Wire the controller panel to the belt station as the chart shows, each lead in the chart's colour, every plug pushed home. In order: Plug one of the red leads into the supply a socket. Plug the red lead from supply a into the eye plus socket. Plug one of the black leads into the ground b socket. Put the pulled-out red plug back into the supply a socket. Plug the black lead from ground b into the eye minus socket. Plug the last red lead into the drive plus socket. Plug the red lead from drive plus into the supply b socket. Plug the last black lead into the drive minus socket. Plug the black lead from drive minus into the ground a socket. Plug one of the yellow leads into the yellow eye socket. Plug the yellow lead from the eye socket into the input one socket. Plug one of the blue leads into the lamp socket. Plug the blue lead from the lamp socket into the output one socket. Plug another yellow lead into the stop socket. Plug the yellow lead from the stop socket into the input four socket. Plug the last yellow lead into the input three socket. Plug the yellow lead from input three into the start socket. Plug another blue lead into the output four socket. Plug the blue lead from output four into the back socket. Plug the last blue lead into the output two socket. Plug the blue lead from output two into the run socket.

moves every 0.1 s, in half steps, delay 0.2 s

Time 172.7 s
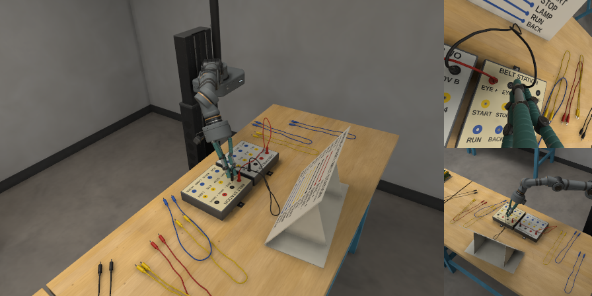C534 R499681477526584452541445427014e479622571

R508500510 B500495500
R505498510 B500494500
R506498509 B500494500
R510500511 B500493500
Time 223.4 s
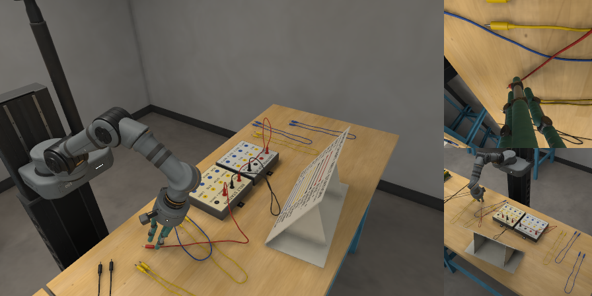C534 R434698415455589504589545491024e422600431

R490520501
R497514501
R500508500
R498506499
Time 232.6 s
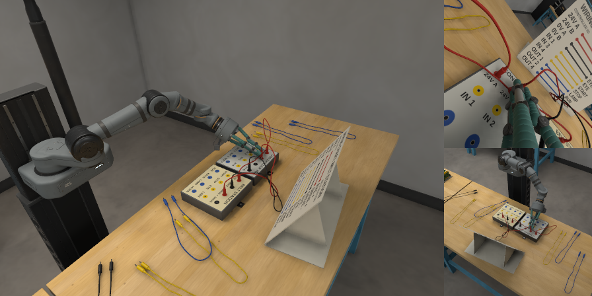C534 R530688520580550465544413476014e431623515

R499506497512498529500
R498504499516500534500
R498504499516500534500
R500504500514498533500
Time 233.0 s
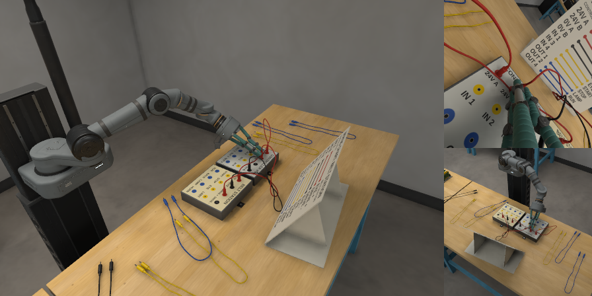C534 R530689520574559468553419473014e432619513

R500506500512498529500
R500512500506500513500
R499522502498500499500
R496524502498500496500
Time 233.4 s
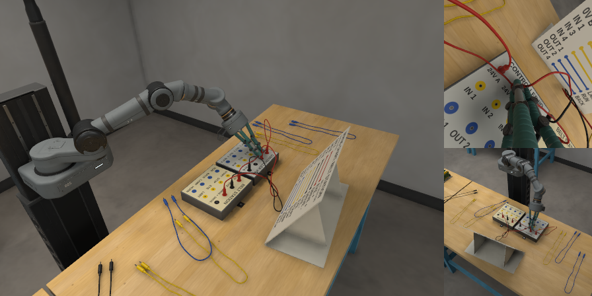C534 R530688520556580478572440465014e437615512

R497526501
R500526500
R500520500501500506500
R500510500
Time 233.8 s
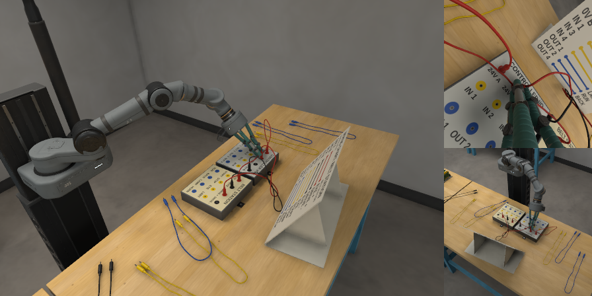C534 R530690520559577477569437466014e437615513

R500502500
R499500502
R499498502
hold
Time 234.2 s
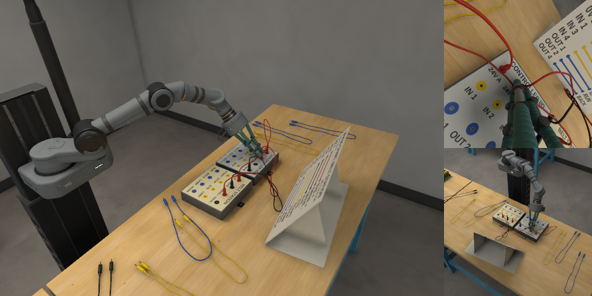C534 R530689520558578477570438465014e437615513

hold
hold
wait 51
R498498499500500500510
hold
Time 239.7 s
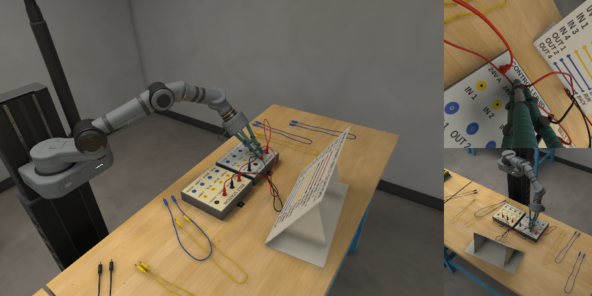C534 R530689520557579477571438465014e437615513

hold
R500500500
hold
R497494501
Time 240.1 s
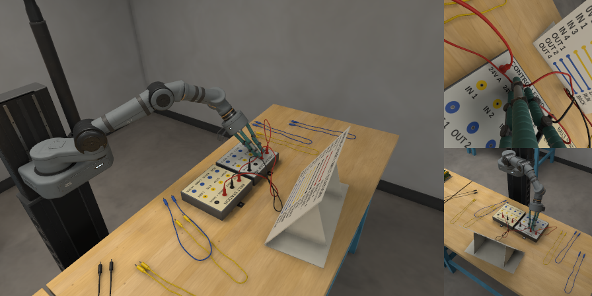C534 R530689520557579477571438465024e437614513

R493484500
R488470504
R484458506
R478444507499502504500
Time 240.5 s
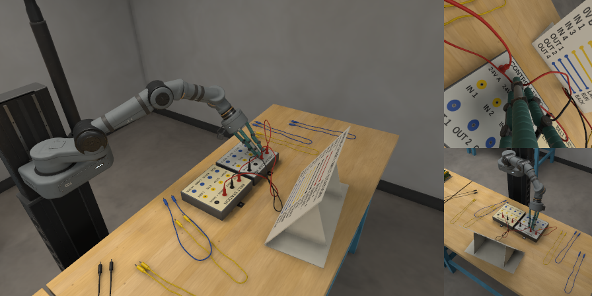C534 R529687520557578477570438465024e436613512

R472434503500504507500
R467420500498508511500
R461414491496512517500
R453424481497514519500
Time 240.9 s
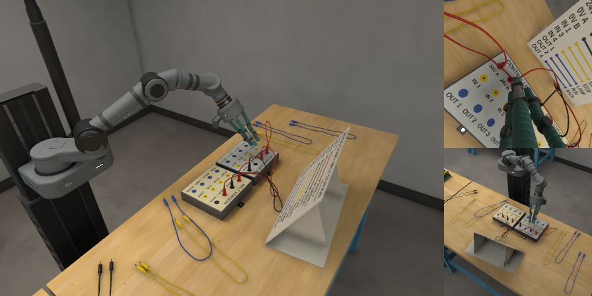C534 R523671521553581475572441464024e432603513

R447444463497514519500
R442466438497514519500
R437486421499516521500
R434498414500516519500
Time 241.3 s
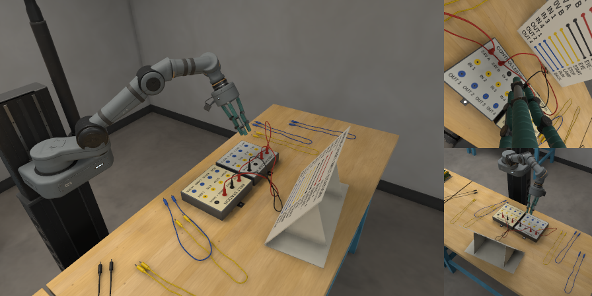C534 R512658514539587469576451458024e429597512

R434500414500516519500
R435500412502516518500
R435502412504516519500
R435502412504516519500
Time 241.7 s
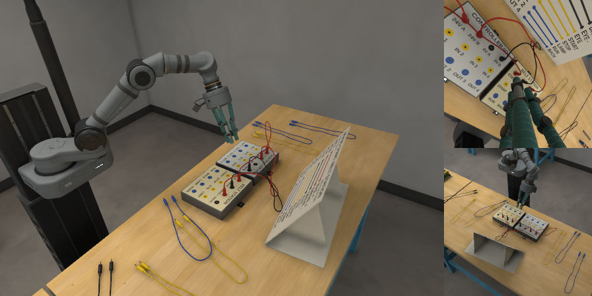C534 R498657496524591467576461449024e425587501

R434500414504518519500
R434500414505518518500
R435500412506516516500
R435500412507516514500
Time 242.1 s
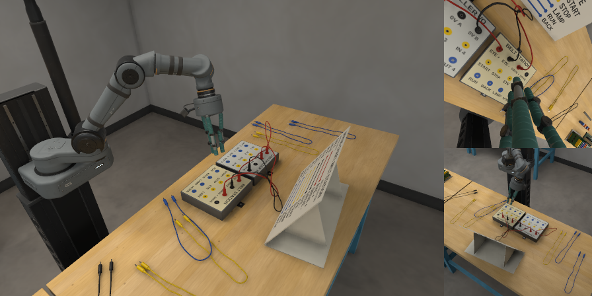C534 R484657477509594468574472439024e420581489

R435500412507518514500
R434500414510518514500
R437500414511516512500
R438506416510516511500
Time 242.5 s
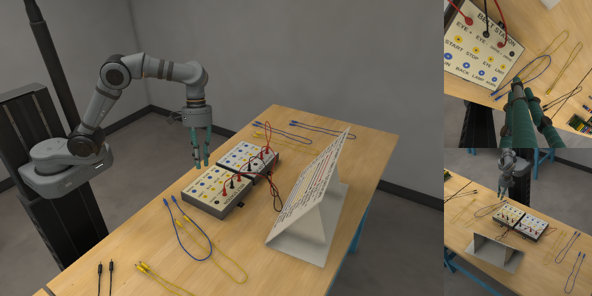C534 R470657458496597474568484428024e415577475

R436516418511516512500
R437528421513516509500
R438538424514516507500
R437540425514516504500
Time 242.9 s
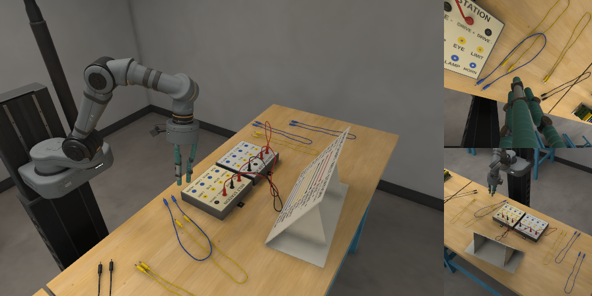C534 R456660440487598484559495420024e409575462

R438540426514516504500
R438542424515516503500
R438544424515514503500
R437542425515514503500
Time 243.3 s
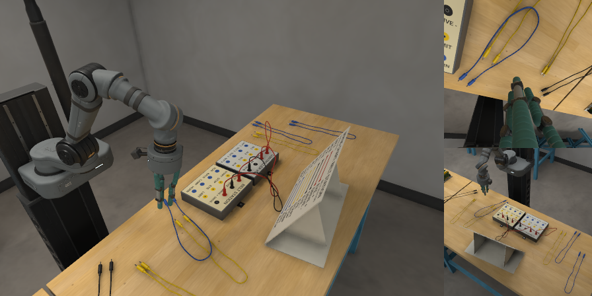C534 R444668426483598496551505414024e406575451

R438540426516516501500
R437542425517514499500
R436544422518514498500
R438542424517514496500
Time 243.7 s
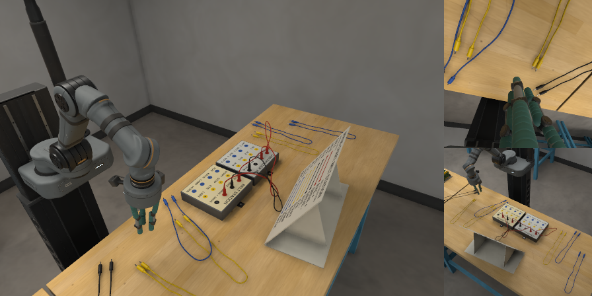C534 R428679408482598512539518410024e400579430

R438542424517514496500
R439540429517514496500
R440540430515512495500
R452532445510508495500
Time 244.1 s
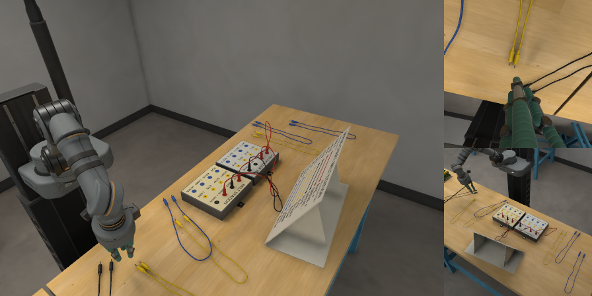C534 R416687393486596526531529409024e396584415

R469522463507506497500
R488510482503504499500
R496502495
R500500500
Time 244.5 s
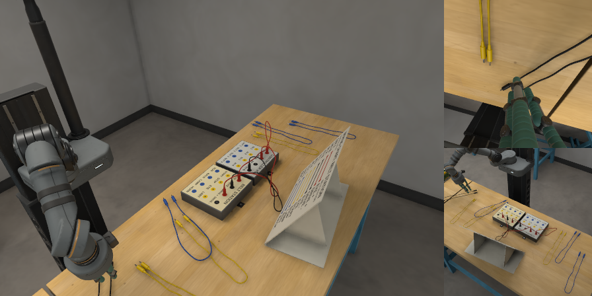C534 R407693383490593534526536410024e389592400

hold
R500500500
R498504511502500501500
R495510523506500502500
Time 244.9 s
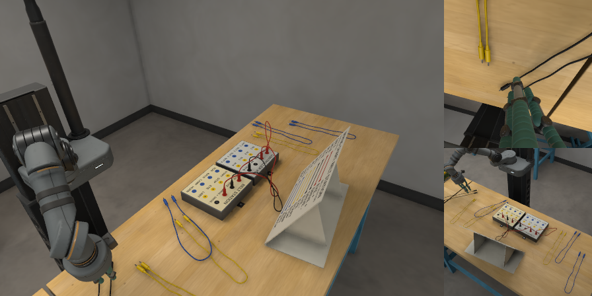C534 R407694382490594534526535410024e388593400

R490514534511502502500
R487518542512502503500
R486520543512502503500
R489520543512502503500
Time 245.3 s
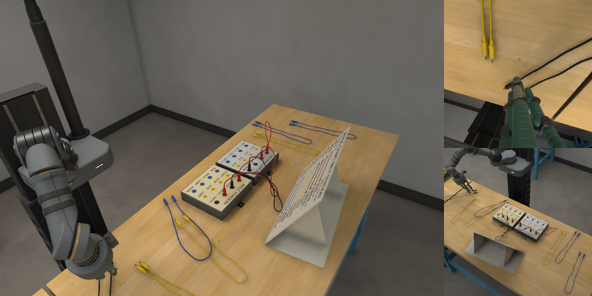C534 R405697389489591540525542413024e389594399

R492520531508500503500
R495522518503500502500
R497520508
R499514502
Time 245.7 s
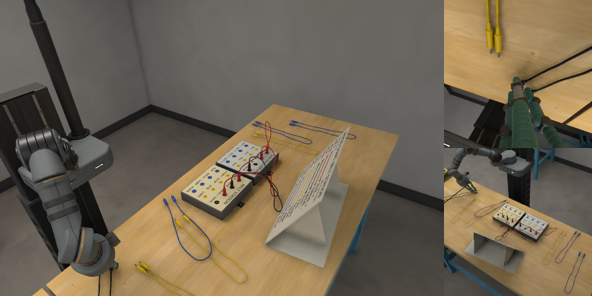C534 R403701396487588546523547415024e390595399

hold
hold
R498506499500500500476
hold
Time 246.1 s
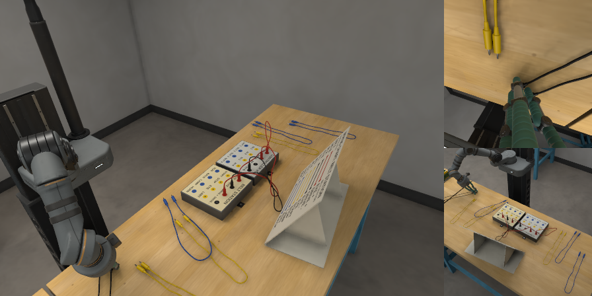C534 R403702396487588546523548415024e390596398

hold
hold
hold
hold
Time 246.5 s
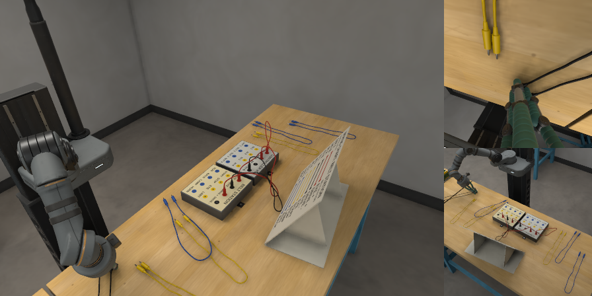C534 R403703396487588546523548415016e390596398

hold
hold
hold
hold
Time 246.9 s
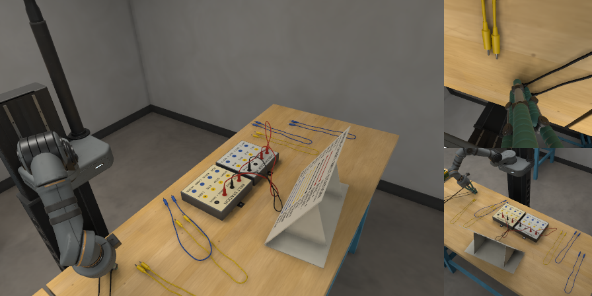C534 R403703396488588546523548415014e390596398

R500494500493498500500
R502482501486498503500
R507464507476496504500
R515454514469494504500
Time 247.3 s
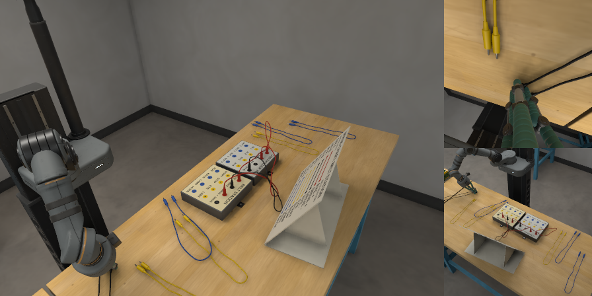C534 R403701396487590541523543413014e390593401

R533454531465492506500
R552460545465490506500
R568464556465490503500
R575464561466490501500
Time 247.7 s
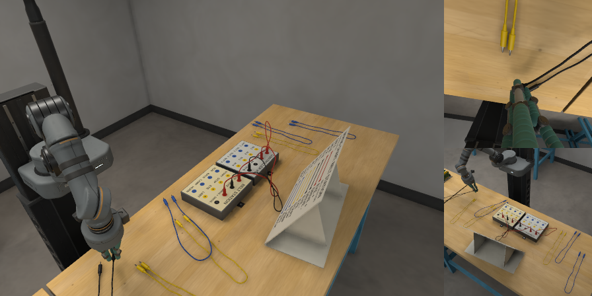C534 R409692402482597516527521406014e394579422

R577466565465488499500
R577466565465488499500
R577466565466488497500
R577468565467488493500
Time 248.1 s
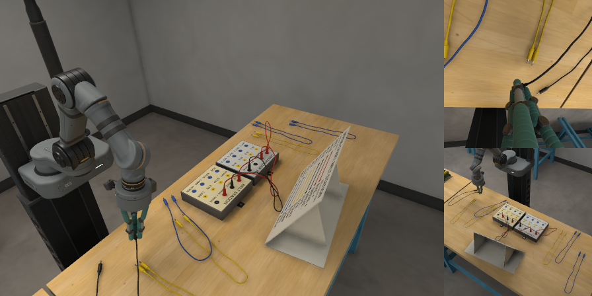C534 R424685414482598492534498406014e399574441

R574468565467486488500e517492599
R574466565468486486500
R577466565468488486500
R578466563468486484500
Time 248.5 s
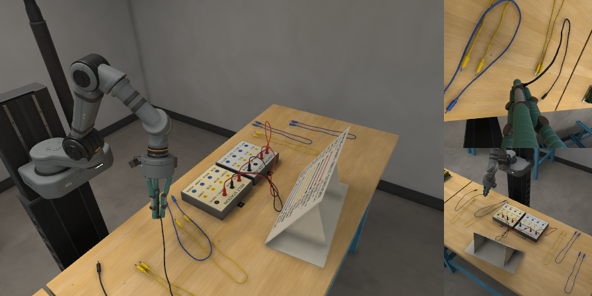C534 R441678428490594466543473414014e403571462

R577468562470486480500
R576468564472488477500
R576470564473488475500
R575478561473488475500
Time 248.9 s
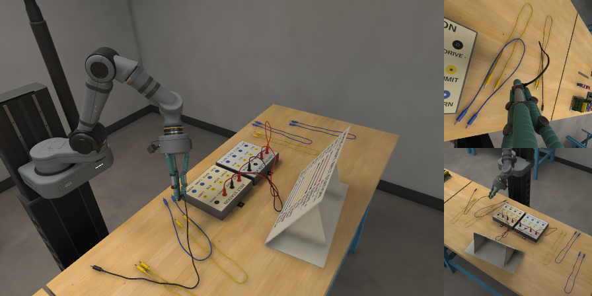C534 R458670442506583445545448427014e407572480

R573498557474490474500
R568518554475490472500
R551542538476490470500
R534562522478490471500
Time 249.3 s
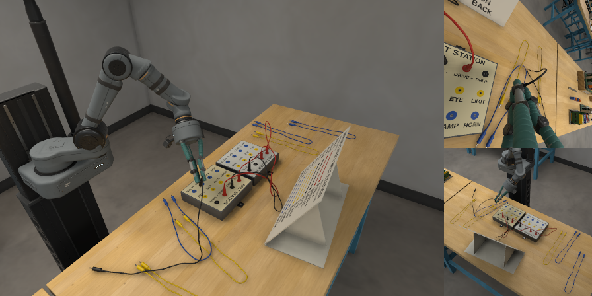C534 R476668456528565430537425445014e415578498

R521568504485492476500
R515562491490496482500
R513544484494498491500
R510526485
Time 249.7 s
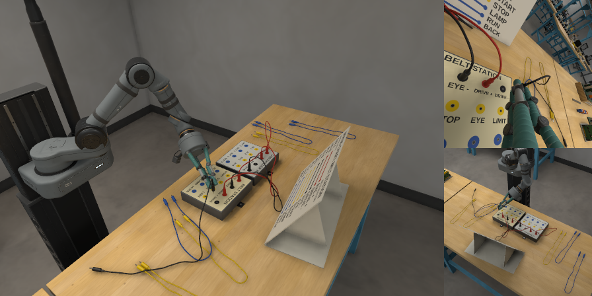C534 R482680459542550424526413457014e425589505

R504510493500500500500
hold
R498500499
hold
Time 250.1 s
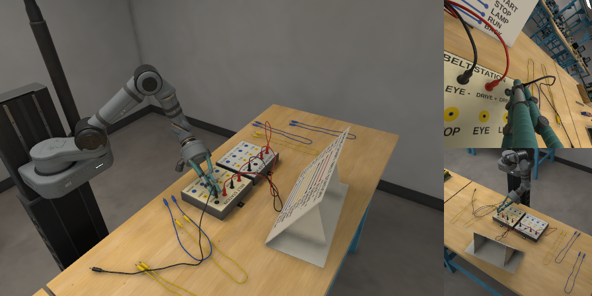C534 R484685457543547423523412459014e430596506

hold
R499504497502500504500
R499508497506500506500
R499508497
R498508499
